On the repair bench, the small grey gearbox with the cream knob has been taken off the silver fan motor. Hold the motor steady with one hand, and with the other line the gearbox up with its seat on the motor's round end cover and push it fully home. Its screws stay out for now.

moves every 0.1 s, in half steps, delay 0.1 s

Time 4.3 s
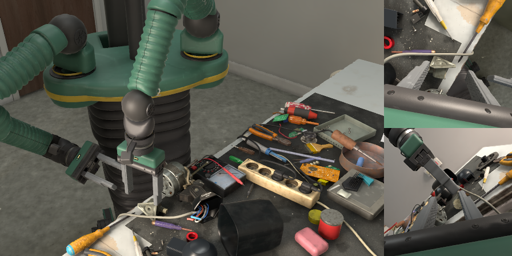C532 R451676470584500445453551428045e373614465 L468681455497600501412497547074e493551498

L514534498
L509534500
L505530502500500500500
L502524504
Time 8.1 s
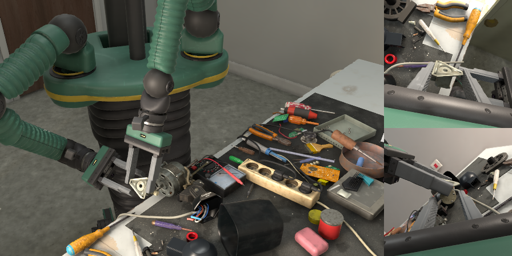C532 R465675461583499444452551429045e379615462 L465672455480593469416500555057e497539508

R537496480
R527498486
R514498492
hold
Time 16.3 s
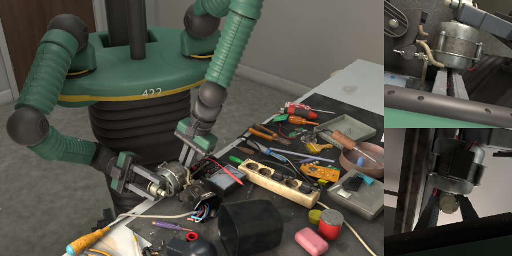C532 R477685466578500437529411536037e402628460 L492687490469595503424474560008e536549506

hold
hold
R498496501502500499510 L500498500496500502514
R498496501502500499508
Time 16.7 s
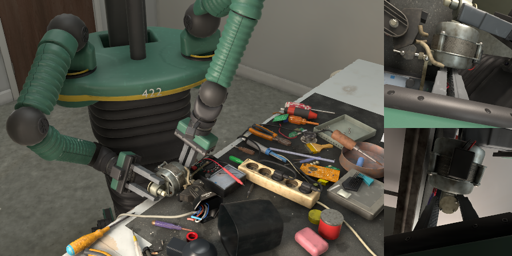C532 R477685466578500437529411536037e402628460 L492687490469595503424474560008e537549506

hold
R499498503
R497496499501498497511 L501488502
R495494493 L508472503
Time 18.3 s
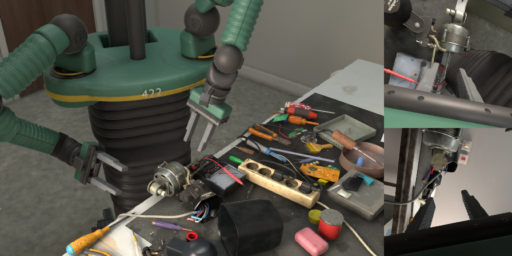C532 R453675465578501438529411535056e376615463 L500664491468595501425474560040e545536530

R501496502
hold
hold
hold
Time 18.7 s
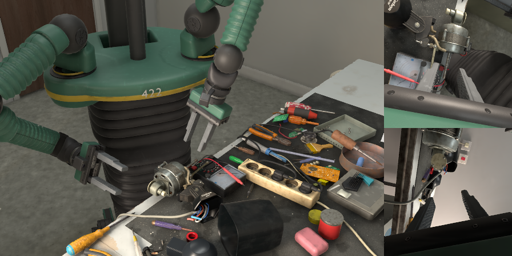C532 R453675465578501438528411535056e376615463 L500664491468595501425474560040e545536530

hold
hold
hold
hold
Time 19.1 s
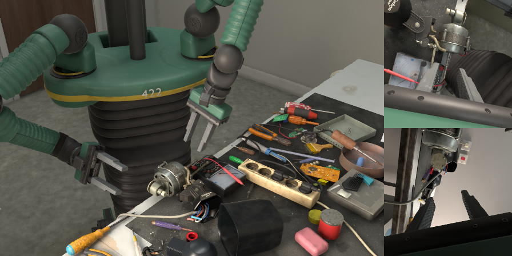C532 R453675465578501438528411535056e376615463 L500664491468595501425474560040e545536530

done
